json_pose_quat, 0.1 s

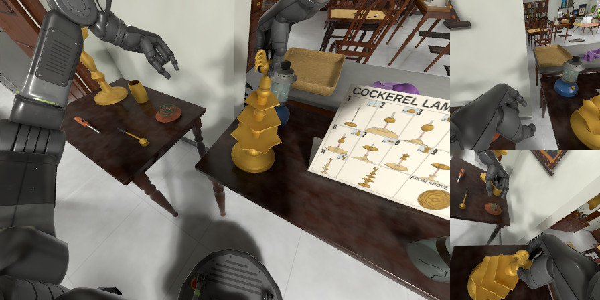R 547 5 340, 0 0 -100, 83 56 0, 14, tips 15 32 124, 21 61 125, 4 62 126, -12 55 122, -27 56 109. L 613 294 293, -3 -50 -87, -100 7 0, 24, tips 15 -19 125, 15 -74 126, 6 -43 74, -10 -41 66, -21 -39 59. Base. Camera 170 20 499, 60 16 -78, 21 -98 -4
{"right": {"position": [0.547, 0.005, 0.340], "rotation": [0.002, -0.471, -0.882, 0.000], "gripper": 0.014, "thumb": [0.015, 0.032, 0.124], "index": [0.021, 0.061, 0.125], "middle": [0.004, 0.062, 0.126], "ring": [-0.012, 0.055, 0.122], "little": [-0.027, 0.056, 0.109]}, "left": {"position": [0.613, 0.294, 0.293], "rotation": [0.189, 0.660, -0.706, 0.176], "gripper": 0.024, "thumb": [0.015, -0.019, 0.125], "index": [0.015, -0.074, 0.126], "middle": [0.006, -0.043, 0.074], "ring": [-0.010, -0.041, 0.066], "little": [-0.021, -0.039, 0.059]}, "base": [0.000, 0.000, 0.000]}

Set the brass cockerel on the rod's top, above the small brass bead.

{"right": {"position": [0.547, 0.004, 0.340], "gripper": 0.030, "thumb": [0.015, 0.022, 0.124], "index": [0.021, 0.072, 0.125], "middle": [0.004, 0.073, 0.125], "ring": [-0.012, 0.068, 0.122], "little": [-0.027, 0.067, 0.109]}, "left": {"index": [0.015, -0.073, 0.126], "middle": [0.007, -0.044, 0.073]}}
